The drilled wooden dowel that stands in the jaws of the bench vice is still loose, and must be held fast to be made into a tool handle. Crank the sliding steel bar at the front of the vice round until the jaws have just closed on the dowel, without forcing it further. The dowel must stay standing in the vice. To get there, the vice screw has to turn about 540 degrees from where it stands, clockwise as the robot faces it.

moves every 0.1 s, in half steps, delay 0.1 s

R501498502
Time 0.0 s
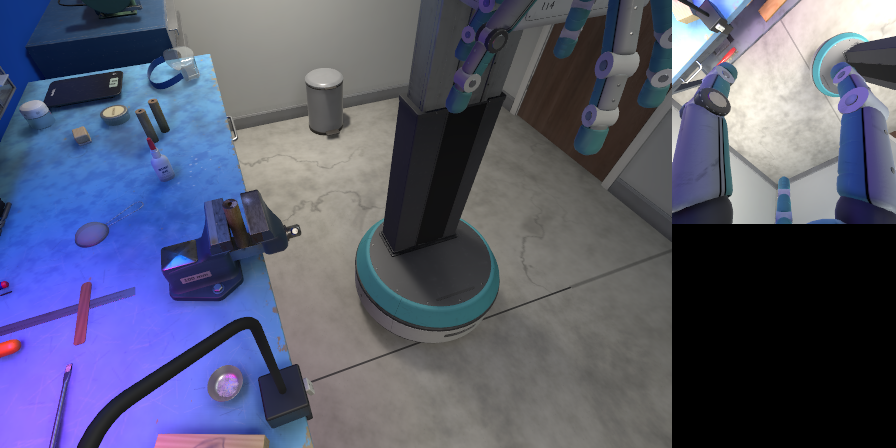C549 R547536333500600500595500532158t500410647i585472647m553573647r447573647l415472647e582438422

R498506507498506499500
R491516513494518500500
R482536524487536498500
R475558534482556495500
R469578544477574494500
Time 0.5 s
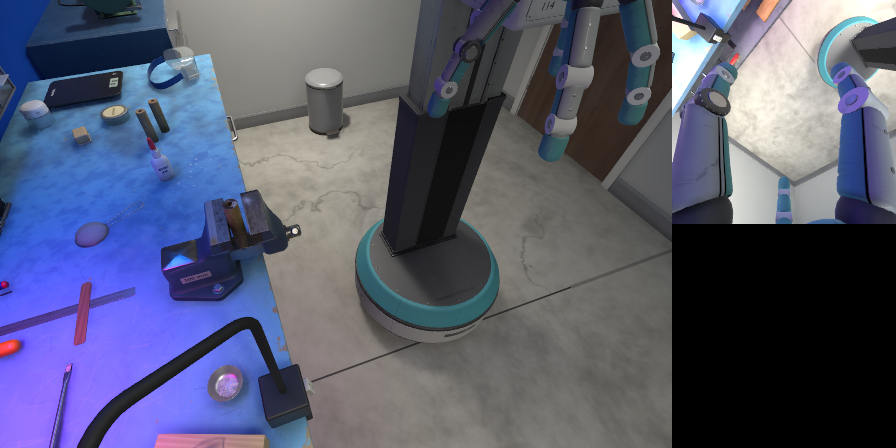C549 R545541335501600495598500519158t500410647i585472647m553573647r447573647l415472647e581437424

R464588548475586493500
R462594550473592493500
R463598552475592493500
R462602555476584496500
R460606555476572505500
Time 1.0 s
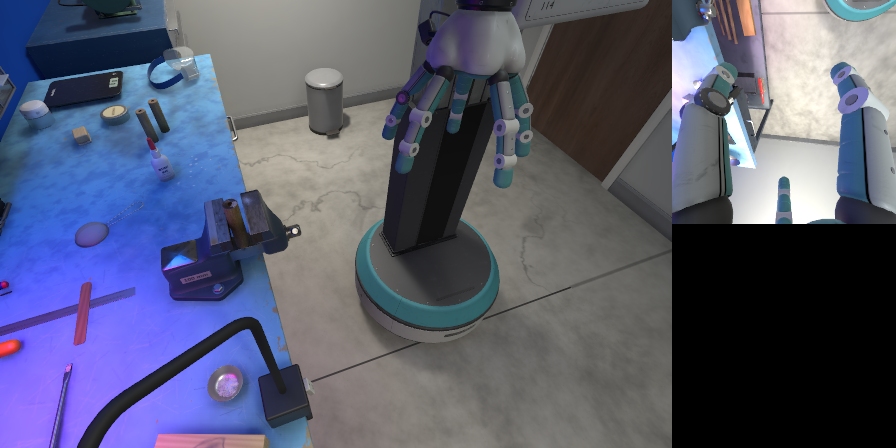C549 R534567348494596472578488439158t500410647i585472647m553573647r447573647l414472647e577436428

R458608556481556512500
R457610554484544515500
R459612553482540518500
R458612556483544520500
R458610556478554517500
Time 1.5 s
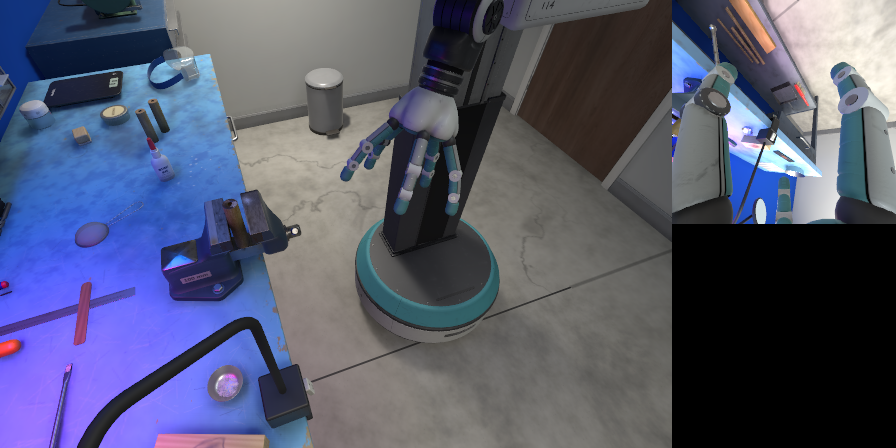C549 R522597362468588465542480412158t500410647i586472647m553573647r447573647l414472647e566445417

R459608551470564513500
R462604548466568512500
R465600545463564515500
R469596544461558517500
R470588540461550517500
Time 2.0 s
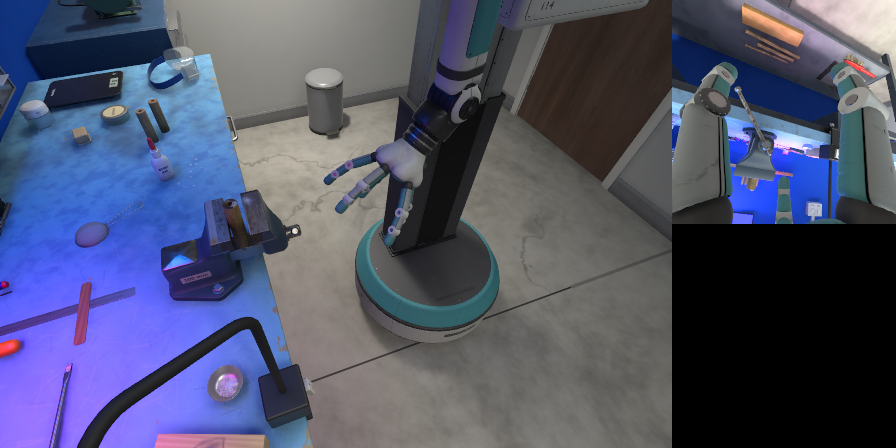C549 R510624375438572469492455411158t500410647i586472647m553573647r447573647l414472647e551474398

R475576534466540518500
R482554524473528516500
R491532513484516511500
R497512505493506504500
R501502502
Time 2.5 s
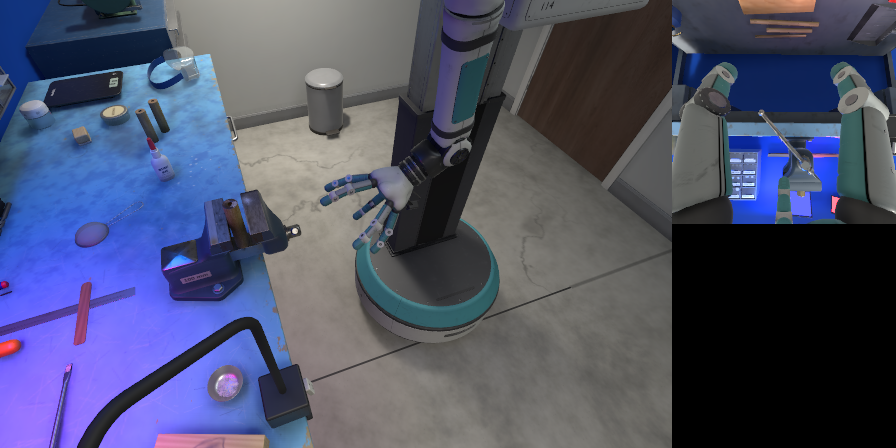C549 R505639382422556473476433429158t500410647i586472647m553573647r447573647l414472647e547502389

hold
hold
hold
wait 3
R488504510
R469512522
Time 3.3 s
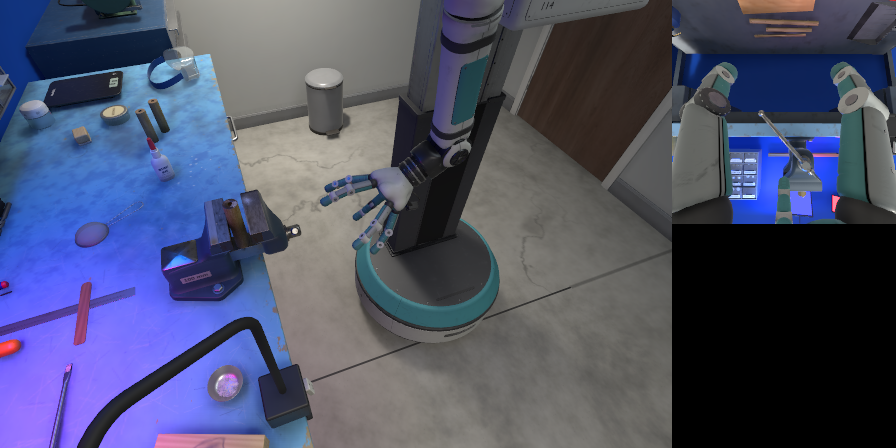C549 R504639382422556473476433429158t500410647i586472647m553573647r447573647l414472647e546503389

R438524537501500498500
R411538546500500494500
R401554539502500491500
R407562518504500491500
R448564486
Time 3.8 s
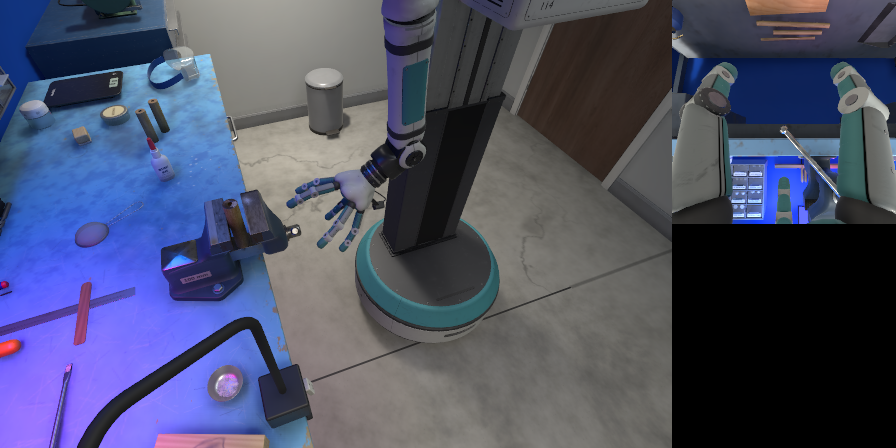C549 R484650391425560474473435429158t500410647i586472647m553573647r447573647l414472647e530509403

R492564457
R521562429
R532554410
R542538386
R549518365
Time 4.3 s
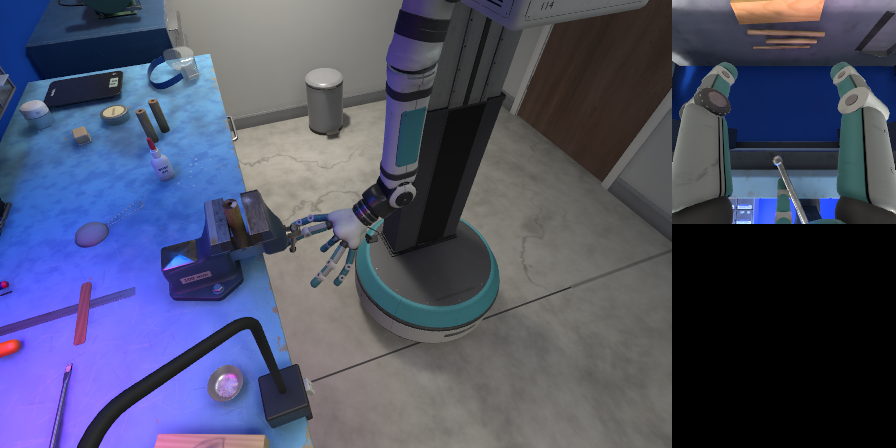C549 R483665377425561474472436428158t500410647i586472647m553573647r446572647l414472647e535525398

R551486358
R549454365r502501500
R542418380r502502500
R534390403
R522364438
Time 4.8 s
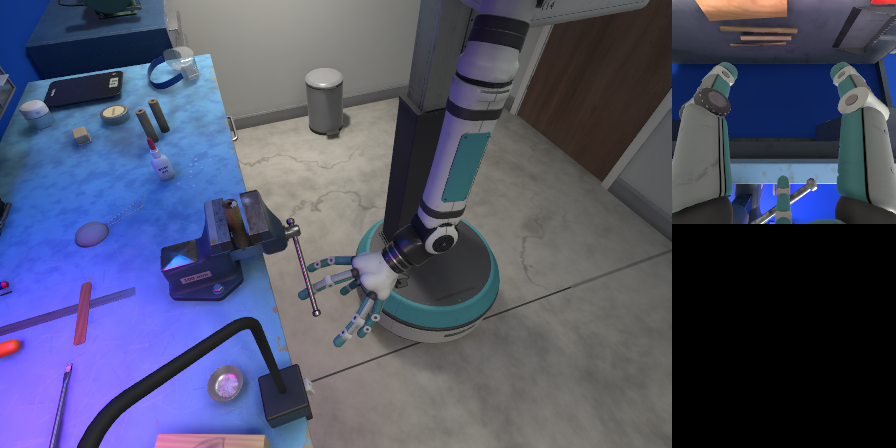C549 R495659342425561474472436428158t500410647i586472647m553573647r447571647l414472647e555523383

R507350473r501503499
R492348515r500504499
R480356554r499504498
R466376591r497504498
R459400616
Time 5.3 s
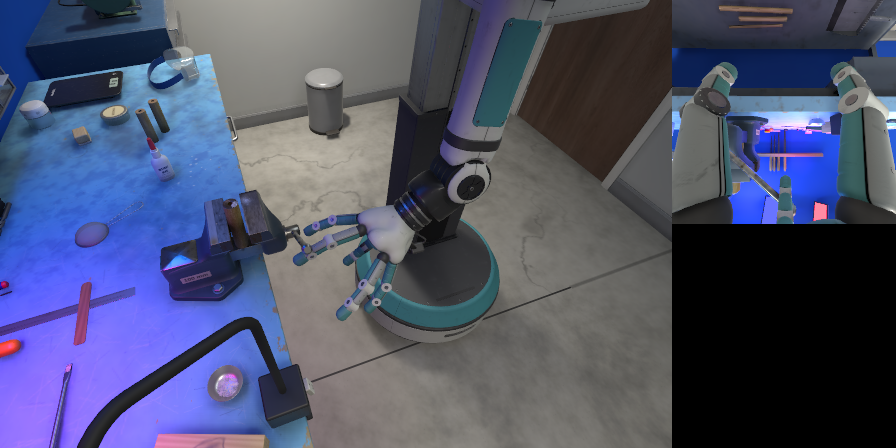C549 R496619339426562474472436428158t500410647i586472647m553573647r450573647l414472647e559488385

R451434635r496502498
R448468646r496501498
R448508646
R451540639r496501499
R458578622500500500500
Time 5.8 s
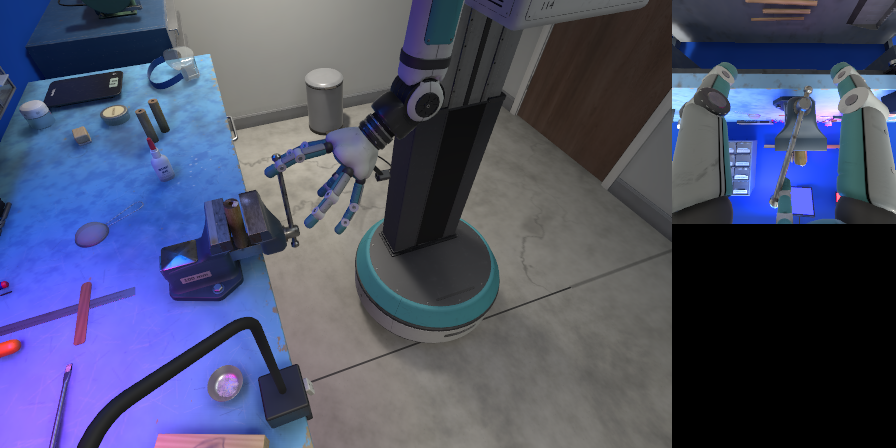C549 R483610375426562474473436428158t500410647i586472647m553573647r448575646l414472647e546471404

R467604601r497499500
R480628568
R491642534r500497501
R506646492r501497501
R518638455
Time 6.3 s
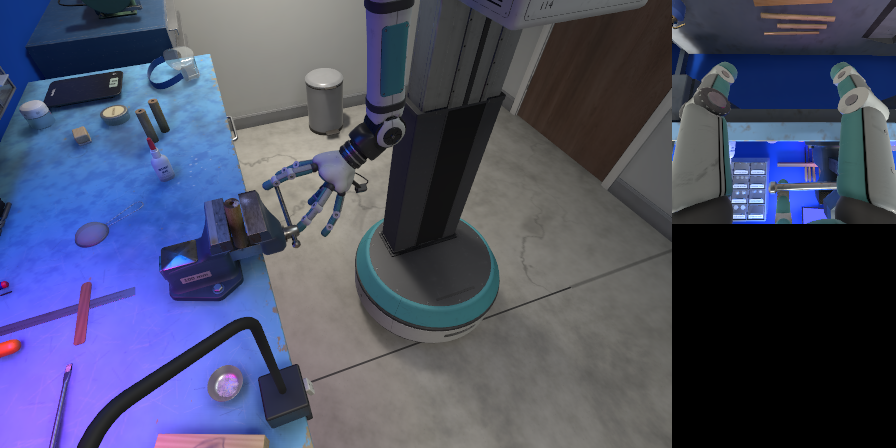C549 R476642394426562474473436428158t500410647i586472647m553573647r444575645l414472647e525498412

R532618418r503497502
R541594390
R549558367r504498502
R553526358
R552490356r503501500
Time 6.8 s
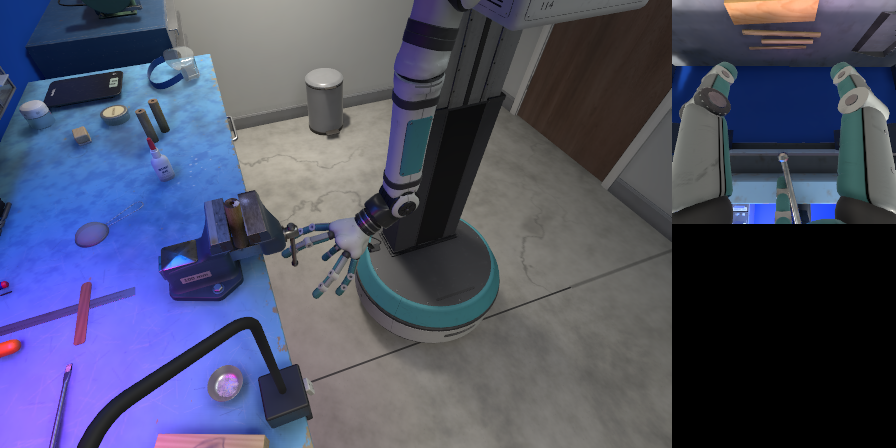C549 R484667372425561474472436428158t500410647i586472647m553573647r446571647l414472647e538527396

R549458361r503502500
R541422376r503503500
R533392399r502504499
R522366433
R511352468r500504498
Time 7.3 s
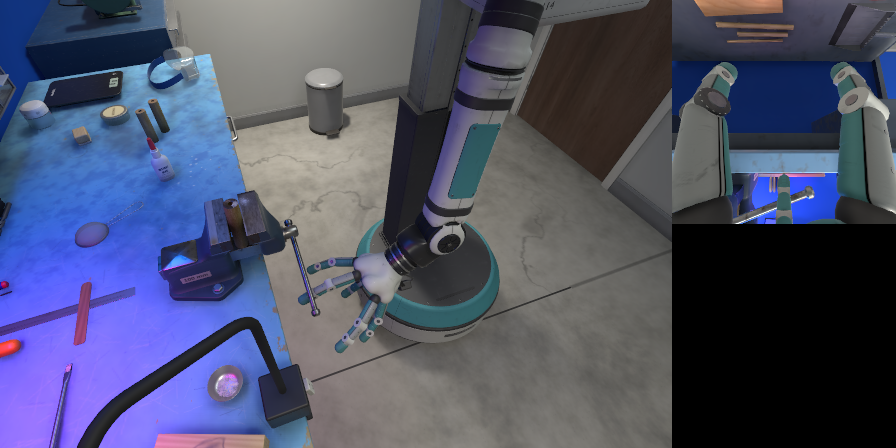C549 R497650335426562474472436428158t500410647i586472647m553573647r450570648l414472647e557518382

R498354507r498505498
R485366535r497505498
R478394554r496505498
R479424556r496504498
R484452546r496502498
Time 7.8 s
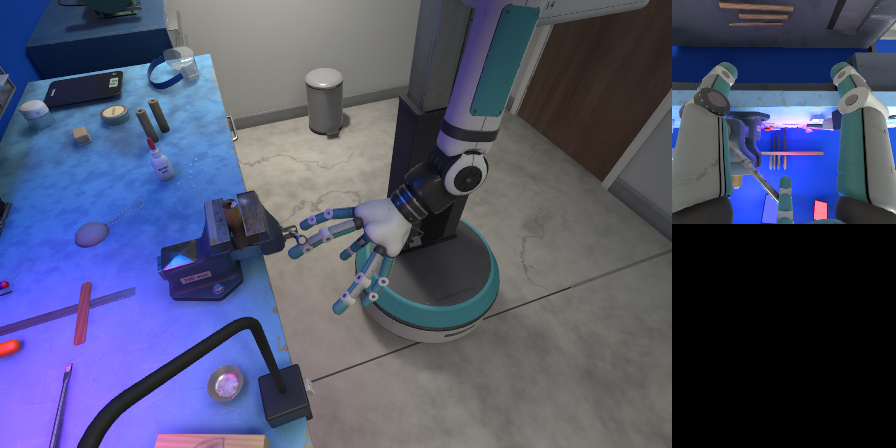C549 R495618340426562474473436428158t500410647i586472647m553573647r449574647l414472647e559485387

R490472530
R494488516r496501498
R498494507
Rr496501499
Rr497501499
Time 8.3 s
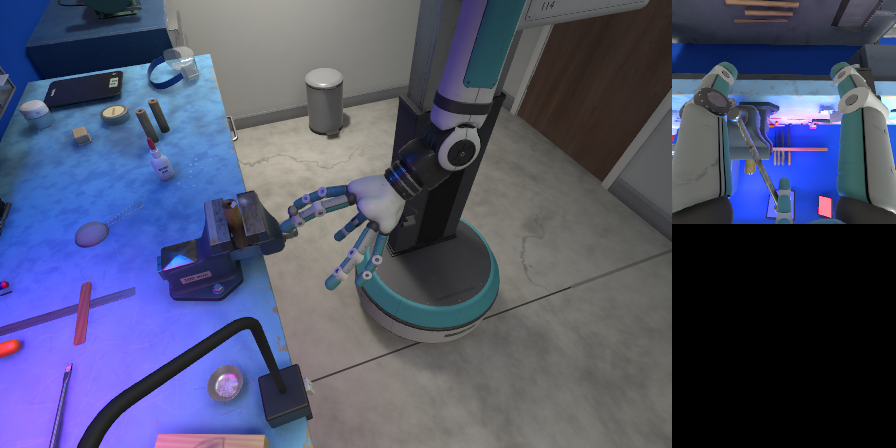C549 R493613345426562474473437428158t500410647i586472647m553573647r447574646l414472647e557478391

R503496503
R514494504
R529492506
R557488509r499500500
R581486514r501499500
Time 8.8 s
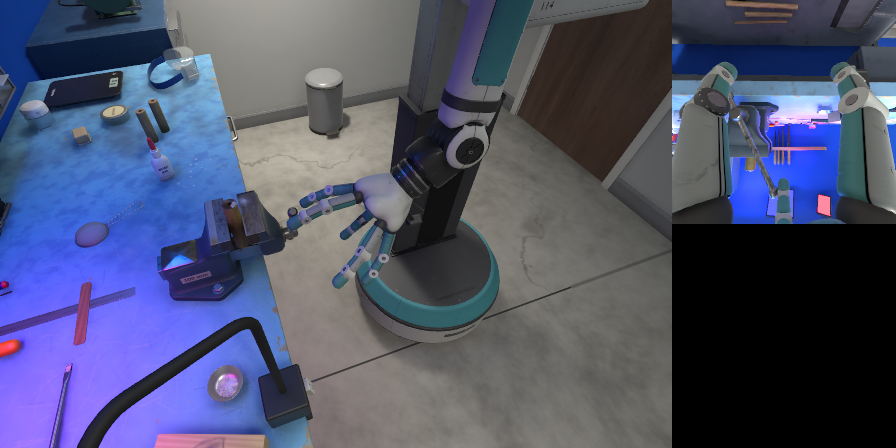C549 R497612345426562474473437428158t500410647i586472647m553573647r445574646l414472647e559477391

R593484521r502499501
R591484528r502499501
R569486524
R544492516
R519496509
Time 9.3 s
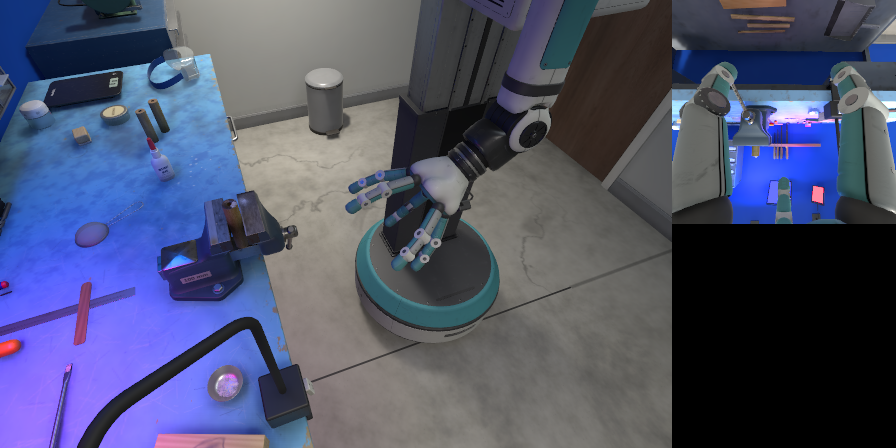C549 R519608350426561474473436428158t500410647i586472647m553573647r447573646l414472647e572471389

R506498505
hold
hold
hold
hold
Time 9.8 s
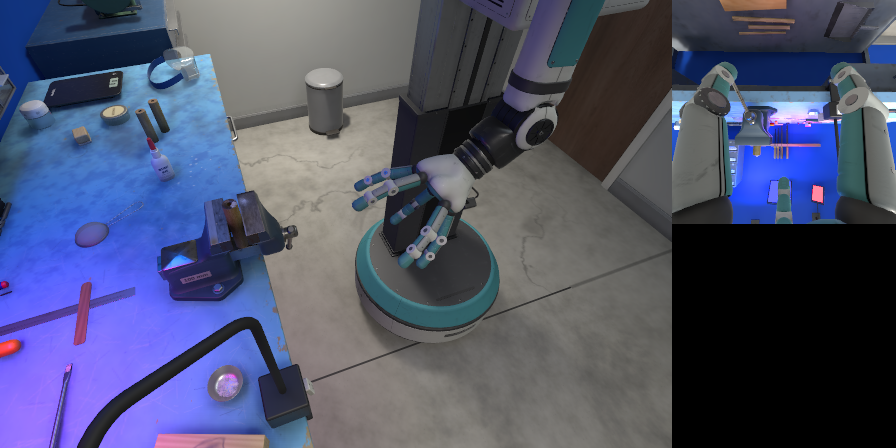C549 R520608351426562474473436428158t500410647i586472647m553573647r447573647l414472647e574470388

hold
hold
hold
hold
hold
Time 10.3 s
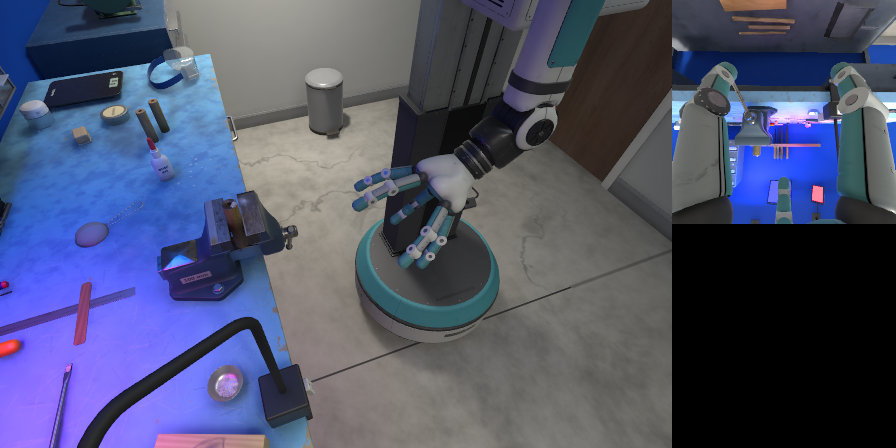C549 R520608351426562474473436428158t500410647i586472647m553573647r447573647l414472647e573470388

done
